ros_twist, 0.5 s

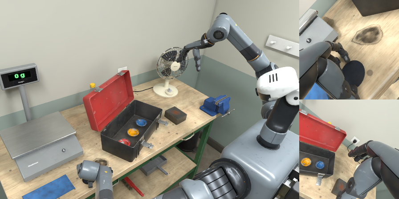R 539 -196 526, 0 0 -100, 100 0 0, 96, tips 17 -13 122, 29 106 124, 6 107 125, -18 107 121. L 610 329 3, 1 0 -100, -97 26 -1, 34, tips 17 -12 110, 27 -81 111, 6 -44 75, -13 -40 67. Camera -61 657 967, 59 -60 -55, -66 -74 10

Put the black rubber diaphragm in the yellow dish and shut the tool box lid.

right_twist: {linear: {x: 0.000, y: 0.000, z: 0.000}, angular: {x: 0.00, y: 0.00, z: 0.00}}
right_gripper: {position: 0.096}
right_thumb: {thumb_x: 0.000, thumb_y: 0.000, thumb_z: 0.000}
right_index: {index_x: 0.000, index_y: 0.000, index_z: 0.000}
right_middle: {middle_x: 0.000, middle_y: 0.000, middle_z: 0.000}
right_ring: {ring_x: 0.000, ring_y: 0.000, ring_z: 0.000}
left_twist: {linear: {x: 0.001, y: -0.001, z: 0.023}, angular: {x: 0.00, y: 0.00, z: 0.00}}
left_gripper: {position: 0.019}
left_thumb: {thumb_x: 0.001, thumb_y: -0.004, thumb_z: -0.003}
left_index: {index_x: 0.000, index_y: 0.007, index_z: -0.004}
left_middle: {middle_x: 0.000, middle_y: 0.000, middle_z: -0.009}
left_ring: {ring_x: 0.000, ring_y: 0.000, ring_z: -0.009}
